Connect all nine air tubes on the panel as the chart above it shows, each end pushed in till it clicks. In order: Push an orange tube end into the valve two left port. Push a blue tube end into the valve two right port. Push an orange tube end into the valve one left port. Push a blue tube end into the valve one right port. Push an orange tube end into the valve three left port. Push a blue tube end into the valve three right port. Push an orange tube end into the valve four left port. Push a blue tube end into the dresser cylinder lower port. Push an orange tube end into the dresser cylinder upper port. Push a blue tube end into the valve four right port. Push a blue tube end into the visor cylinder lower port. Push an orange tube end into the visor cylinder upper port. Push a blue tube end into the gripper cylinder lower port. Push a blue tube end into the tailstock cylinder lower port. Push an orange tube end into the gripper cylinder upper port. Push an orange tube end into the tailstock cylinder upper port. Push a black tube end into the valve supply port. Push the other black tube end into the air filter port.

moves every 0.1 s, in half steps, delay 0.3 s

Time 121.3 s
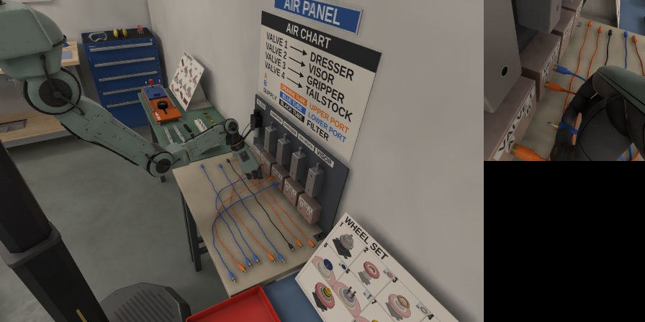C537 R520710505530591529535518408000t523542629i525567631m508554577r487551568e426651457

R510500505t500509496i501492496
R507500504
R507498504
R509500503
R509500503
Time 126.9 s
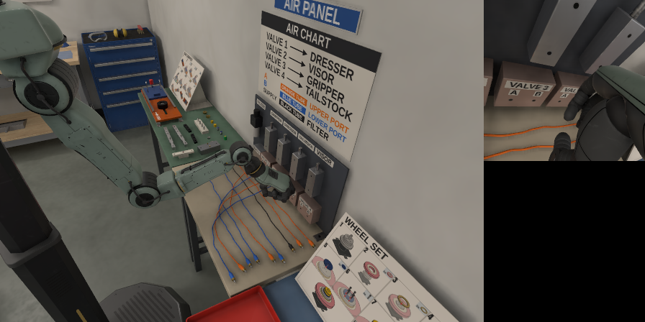C537 R536695449508599506598493484010t522535629i523577630m508552589r487548579e420663427

R531504445489468499500
R532506446489468497500
R534508446489468497500
R534510448489468497500
R536510452489470497500
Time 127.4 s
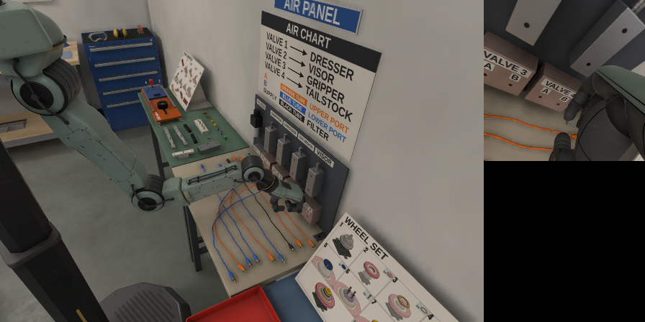C537 R546696432509599496598492519010t522535629i523577630m508552589r487548579e428660419

R534512454489470499500
R537514455489470499500
R538518461491470497500
R540522467489470497500
R541526475489472497500
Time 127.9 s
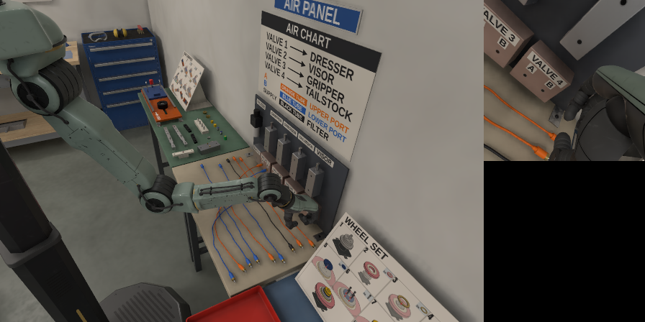C537 R556699418513599489588494548010t522535629i523577630m508552589r487548579e439653412

R540528486489474499500
R530526495491478498500
R520518502495484497500
R509512503498492499500
hold
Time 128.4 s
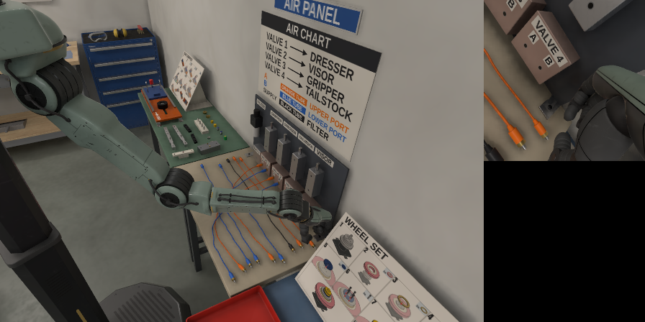C537 R567706412517597483572499569010t522535629i523577630m508552589r487548579e453642408

R499500502
hold
R501500502
R501500502
R499506502499498498500
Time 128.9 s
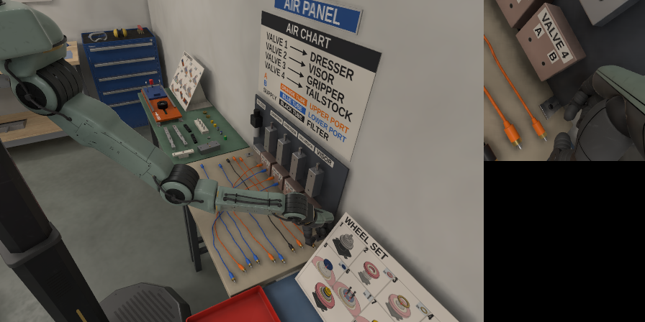C537 R568708413519597482570500572010t522535629i523577630m508552589r487548579e455640408

R495516506503498497500
R492528509505500496500
R492534509506500494500
R494532506506498494500
R497526503
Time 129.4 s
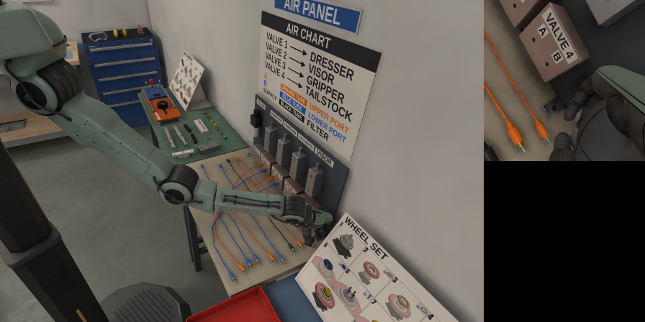C537 R567711414520597484569497572010t522535629i523577630m508552589r487548579e454641408

R498520501
R500518500
R500516500
R500514500
R499510498
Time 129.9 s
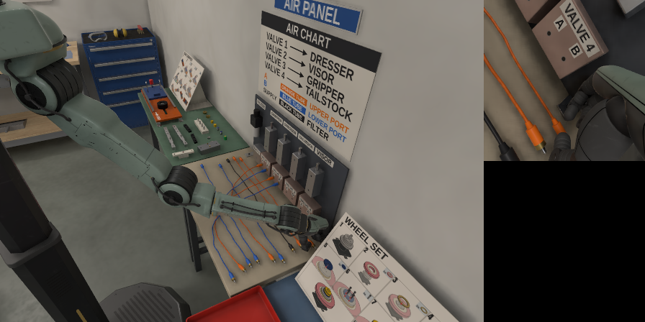C537 R567719415523596487568493573010t522535629i523577630m508552589r487548579e454641407

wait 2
Rt500499501
hold
Rt500502501i500497500
Rt500504501i500495500
hold
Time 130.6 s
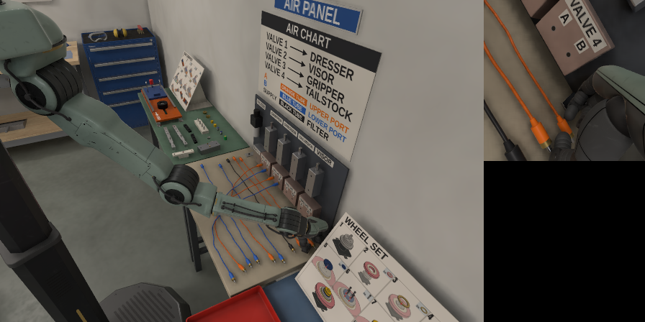C537 R567720415523596487568493573009t522536628i523577630m508552589r487548579e455640407

Ri500495500
Ri500495500
R499504502t500501500
Rt500499499i500499499
Rt501502498i501498498m500500498r500500498
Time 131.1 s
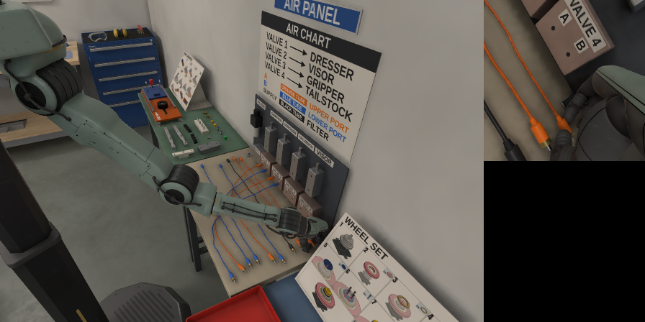C537 R567720415523596487568493573002t522540629i524570631m508552589r487548579e455640407

Rt501505497i501496497m500500496r500500496
hold
Rt501506499i500494499m500500496r500500496
Rt501505499i500496500m500500496r500500497
Rt501504499m500500496r500500497
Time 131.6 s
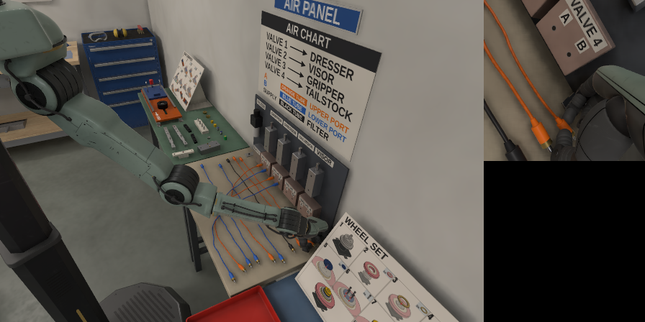C537 R567721415523596487568493573001t522541627i525568629m508552586r487548576e455640407

Rt502505498m500500496r500501497
Ri501496498m500500496r500501497
R498502499t502506497m500500496r500501497
R493498498t502507497i501494498m500501497r500501497
R487492498r500501498
